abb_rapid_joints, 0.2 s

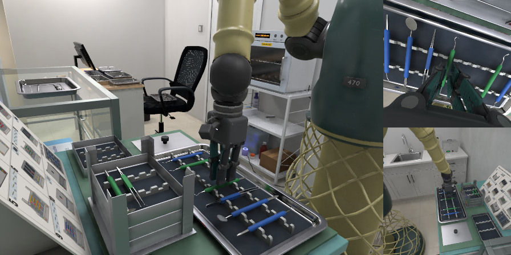R joints 136 3 16 114 -31 -26 50, 677 -107 60, 0 1 -100, -21 -98 -1, 12. Torso joints 660. Camera 1109 224 375, -66 -67 -35, -72 69 3
MoveAbsJ [136.5,3.5,16.0,114.2,-30.9,-26.4,49.6], vmax, fine, tool0;
g_MoveTo 12.2;
Set_torso [660.1];

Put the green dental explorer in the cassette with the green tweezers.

MoveAbsJ [135.5,2.8,15.5,114.3,-31.8,-24.9,50.6], vmax, fine, tool0;
